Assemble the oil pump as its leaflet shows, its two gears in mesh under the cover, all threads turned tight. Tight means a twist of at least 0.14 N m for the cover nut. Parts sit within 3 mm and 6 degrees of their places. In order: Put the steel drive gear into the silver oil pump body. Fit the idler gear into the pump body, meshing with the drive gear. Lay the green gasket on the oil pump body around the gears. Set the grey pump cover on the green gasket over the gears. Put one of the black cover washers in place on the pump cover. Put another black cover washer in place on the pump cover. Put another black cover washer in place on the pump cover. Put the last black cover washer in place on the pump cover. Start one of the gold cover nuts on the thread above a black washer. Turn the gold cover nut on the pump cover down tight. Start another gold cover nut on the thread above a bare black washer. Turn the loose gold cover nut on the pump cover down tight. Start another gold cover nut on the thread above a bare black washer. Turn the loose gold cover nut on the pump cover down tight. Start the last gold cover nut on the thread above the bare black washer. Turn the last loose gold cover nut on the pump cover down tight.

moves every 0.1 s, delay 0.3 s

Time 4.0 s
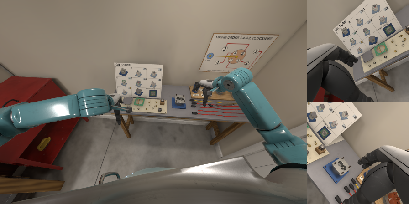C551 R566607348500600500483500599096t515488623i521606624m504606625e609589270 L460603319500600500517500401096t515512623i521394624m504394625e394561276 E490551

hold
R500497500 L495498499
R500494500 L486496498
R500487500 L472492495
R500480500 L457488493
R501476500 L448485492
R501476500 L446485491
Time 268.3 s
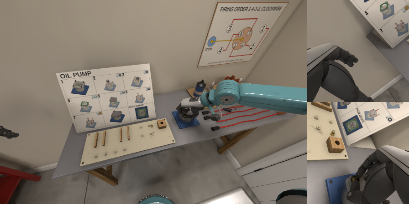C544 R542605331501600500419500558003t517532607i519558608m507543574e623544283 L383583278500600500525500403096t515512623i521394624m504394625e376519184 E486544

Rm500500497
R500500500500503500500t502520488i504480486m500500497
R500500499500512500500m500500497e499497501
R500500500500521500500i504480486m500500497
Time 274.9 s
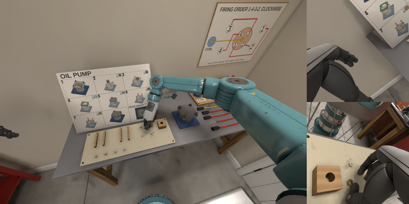C544 R498616325500600500453500412011t517528607i518566608m507544574e567555316 L383583278500600500525500403096t515512623i521394624m504394625e376519185 E486544

R500514501
R501511501
hold
R500501500
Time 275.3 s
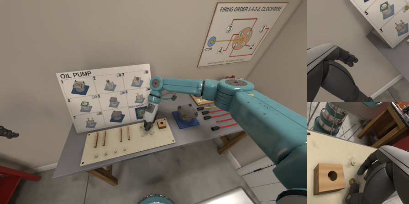C544 R498620325500600500453500412011t517528607i518566608m507544574e566558315 L383583278500600500525500403096t515512623i521394624m504394625e376519185 E486544

Rt500502500i500498500
Rt500505500i500495500
hold
Ri500495501
Ri500495501
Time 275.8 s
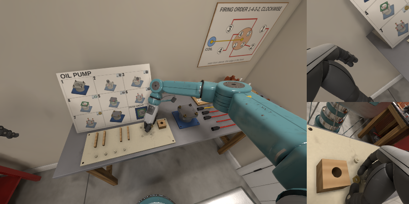C544 R498622325500600500453500412011t517529607i518565607m507544574e566558315 L383583278500600500525500403096t515512623i521394624m504394625e376519185 E486544

Rt501502500i501495500
Rt500498499i500499499
Rt500501498i500499498m500500499
Rt500503498i500497498m500500497
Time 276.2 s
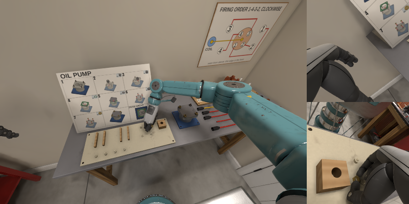C544 R498621325500600500453500412003t517533607i518559608m507544574e566558315 L383583278500600500525500403096t515512623i521394624m504394625e376519185 E486544

Rt501505498i501496498
Rm500500497
Rt501504498i501495498m500500497
Rm500500497
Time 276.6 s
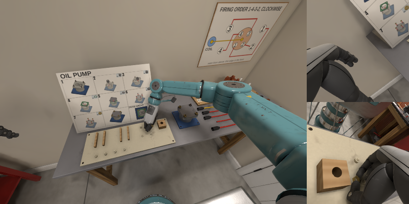C544 R498622325500600500453500412003t517533606i518558607m507544572e566558315 L383583278500600500525500403096t515512623i521394624m504394625e376519185 E486544

Ri501494498m500500497
Rt500504499m500500497
hold
R500499500m500500497
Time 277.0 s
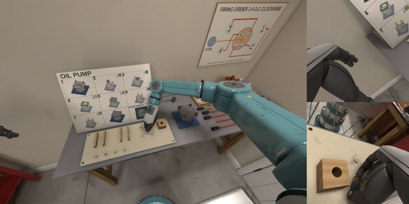C544 R498622325500600500453500412002t518534605i519558607m507544569e566558315 L383583278500600500525500403096t515512623i521394624m504394625e376519185 E486544

R500496500
R500492500
R500488500m500501498
R500484500
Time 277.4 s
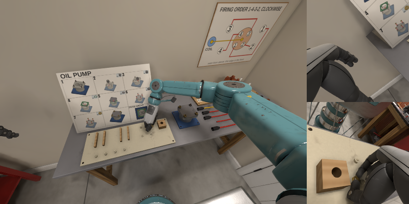C544 R498621325500600500453500412002t518534606i519558608m507544565e566558315 L383583278500600500525500403096t515512623i521394624m504394625e376519185 E486544

R500481500
R506480503500505500500
R518481508500514500500e527485499
R531479514500524500500e544485494
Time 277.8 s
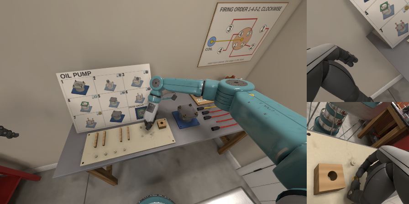C544 R498617325500600500453500412002t518534606i519557608m507545563e567556316 L383583278500600500525500403096t515512623i521394624m504394625e376519185 E486544

R542475519500532500500e556485487
R549473523500537500500e560486480
R552476524499539500500e559486474
R554483525499539500500e554488470
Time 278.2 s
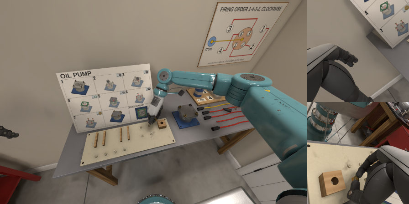C544 R505608328500600501437501422002t518534606i519557608m507545562e578551315 L383583278500600500525500403096t515512623i521394624m504394625e376519184 E486544

R555491526500539500500e547491468
R556496526500538500500e541494467
R555499525500537500500e534495469
R547504522500536500500
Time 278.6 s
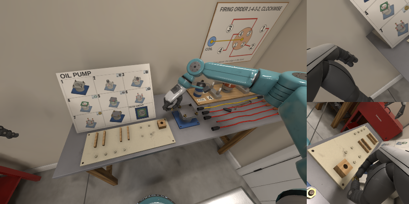C544 R526599338500600500406500466002t518534606i519557608m507545562e602545305 L383583278500600500525500403096t515512623i521394624m504394625e376519184 E486544

R533510515500534500500
R518511508500527500500
R507507503500514500500
hold
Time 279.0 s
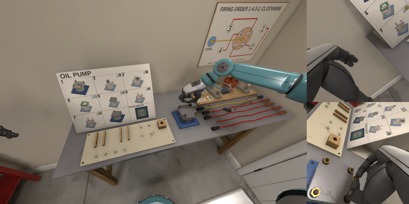C544 R548598349500600500402500520002t518534606i519557608m507545562e617543292 L383583278500600500525500403096t515512623i521394624m504394625e376519184 E486544

hold
hold
R500502500
R499504501
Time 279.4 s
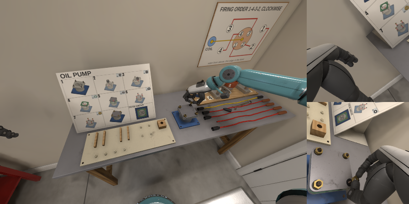C544 R553601351500600500410500544002t518534606i519557608m507545562e620543288 L383583278500600500525500403096t515512623i521394624m504394625e376519184 E486544

R499504501
hold
hold
hold
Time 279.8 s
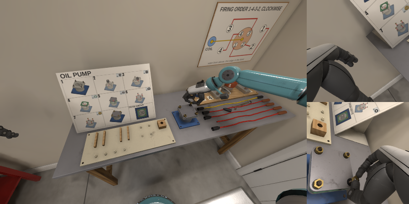C544 R553602351500600500410500543002t518534606i519557608m507545562e620543288 L383583278500600500525500403096t515512623i521394624m504394625e376519184 E486544

hold
R500501500500501500500
R500503500
R501504499
R500505500
R500505500
hold
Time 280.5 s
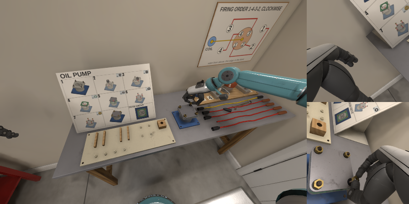C544 R553603351500600500410500544002t518534606i519557608m507545562e620544288 L383583278500600500525500403096t515512623i521394624m504394625e376519184 E486544

hold
R501501500500516499500t499505497i501494496
R501501499500532499500i501493496
R502501499500540500500t499506497
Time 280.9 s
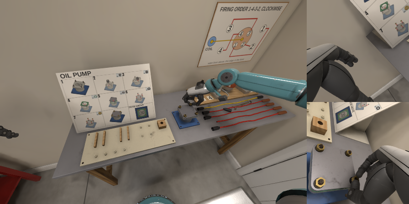C544 R553604351500600500410500544002t518534606i519557608m507545562e620544288 L383583278500600500525500403096t515512623i521394624m504394625e376519184 E486544

R501501499500541500500
R501501499500542500500
R501501499500544500500
R501501499500550500500
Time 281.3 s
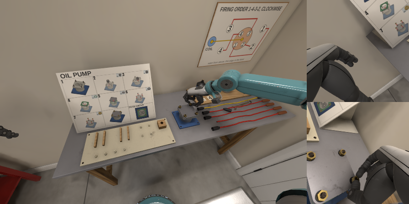C544 R554604351501600499431501573002t518534606i518558608m507545562e622543285 L383583278500600500525500403096t515512623i521394624m504394625e376519184 E486544

R501501499500556500500
R501501499501559500500e468506534
R500501499501559500500
R500501499500559500500
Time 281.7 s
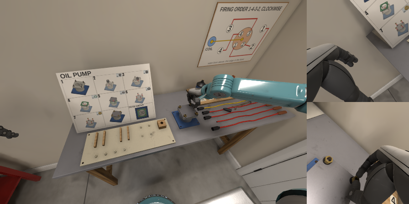C544 R554604350500600499489501599002t517534606i518558608m507545562e619545289 L383583278500600500525500403096t515512623i521394624m504394625e376519185 E486544

R500501498499559500500e456503531
R499502498499559499500e455488529
R499502499499559499500e456475525
R499501499499559499500e458471520
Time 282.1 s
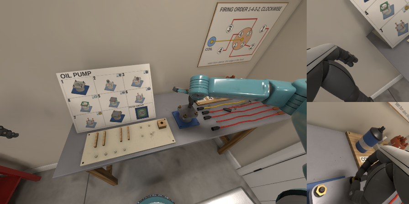C544 R554605350499600500566501575002t517534606i518557608m507545562e605548303 L383583278500600500525500403096t515512623i521394624m504394625e376519185 E486544

R499501499499551500500t500503499i501495498e467473513
R499500500499529500500t500501500i500499500
Rt500499500i500501500e493492502
Rt500498500i500502500
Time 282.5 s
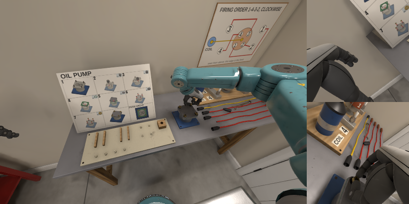C544 R554605349500600501600500500002t517534606i518557608m507545562e588541313 L383583278500600500525500403096t515512623i521394624m504394625e376519185 E486544

Rt500497500i500502500
Rt500497500i499503500
Rt500497500
R500500500500499500500t501500500i500503500m500499505
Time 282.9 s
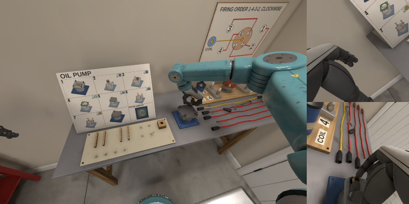C544 R553605349500600500597500475004t517533606i518559608m507545562e583536314 L383583278500600500525500403096t515512623i521394624m504394625e376519184 E486544

R500500501500482500500m500499506e503487498
R501500501500459500500i500502500m500500506
R501500501500446500500m500500506
R501500500500443500500m500500505
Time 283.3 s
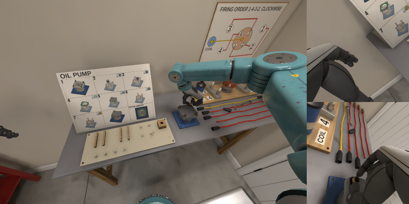C544 R553605349500600500598500478008t517530606i518562608m507544565e583534314 L383583278500600500525500403096t515512623i521394624m504394625e376519184 E486544

R501500501500443500500m500499504
R501500501500443500500e540495476
R500500501499442500500
R500500501499442500500
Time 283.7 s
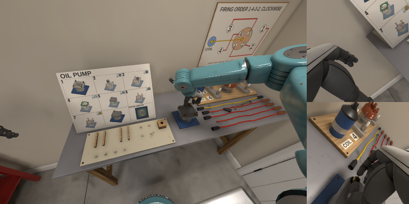C544 R554605349500600500586500552008t518531606i518564608m507544572e596530308 L383583278500600500525500403096t515512623i521394624m504394625e376519184 E486544

R500500502500443501500e545517462
R500500502500443501500
R501500502500449500500
R500500502500456501500
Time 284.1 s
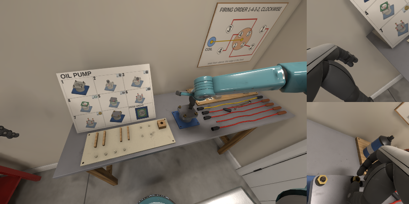C544 R554605350501600499529501596008t518531606i518564608m507543574e609531299 L383583278500600500525500403096t515512623i521394624m504394625e376519185 E486544

R500501502500461501500
R500500502500463501500
R500499501500464500500
R500500501501464500500
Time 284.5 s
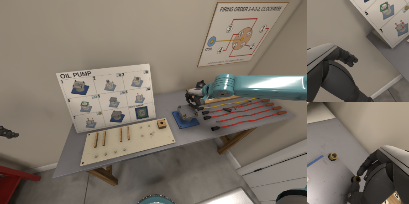C544 R553605350501600499457502590008t518531606i518564608m507543574e620535288 L383583278500600500525500403096t515512623i521394624m504394625e376519185 E486544

R499500501501463500500
R499501500500460500500
R498500499500457500500
R498500499500452500500e475505527
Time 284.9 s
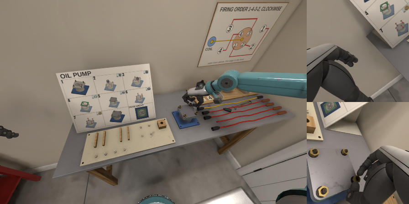C544 R554605351501600500418501557008t518531606i518564608m507543574e620536288 L383583278500600500525500403096t515512623i521394624m504394625e376519185 E486544

R498500499500446500500
R498500500500443500500
R498500499500442500500e453506534
R499500498500442500500
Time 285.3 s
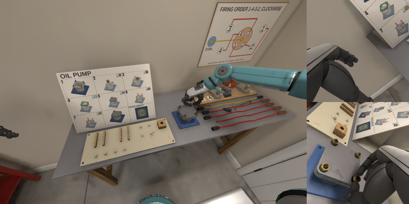C544 R553605351501600501401501490008t518531606i518564608m507543574e609539299 L383583278500600500525500403096t515512623i521394624m504394625e376519184 E486544

R500500498500441499500e450502526
R500501499500442498500
R500500499501442498500e461497515
R501500499501442499500
